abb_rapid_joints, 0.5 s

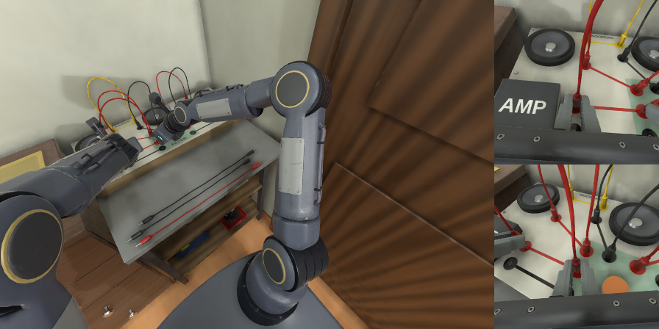R joints 11 31 23 93 -16 16 -24, 632 -117 77, 65 42 -64, 55 -84 0, 11. L joints -53 45 -34 90 -53 23 74, 625 3 77, 77 3 -64, 5 -100 1, 11. Torso joints 298. Base. Camera 32 -49 547, 50 -39 -77, -62 -79 0
T_ROB_R: MoveAbsJ [11.5,31.0,23.0,93.5,-15.5,16.1,-23.5], vmax, fine, tool0;
T_ROB_R: g_MoveTo 10.8;
T_ROB_L: MoveAbsJ [-53.3,45.5,-33.6,89.7,-52.5,22.6,74.2], vmax, fine, tool0;
T_ROB_L: g_MoveTo 10.8;
Set_torso [298.2];
Set_base [0.0,0.0,0.0];

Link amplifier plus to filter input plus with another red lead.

T_ROB_R: MoveAbsJ [12.1,32.4,22.8,94.3,-15.8,14.3,-24.1], vmax, fine, tool0;
T_ROB_R: g_MoveTo 0.0;
T_ROB_L: MoveAbsJ [-53.7,47.4,-35.1,90.5,-53.2,20.4,76.3], vmax, fine, tool0;
T_ROB_L: g_MoveTo 0.0;
Set_base [0.1,-0.1,0.0];
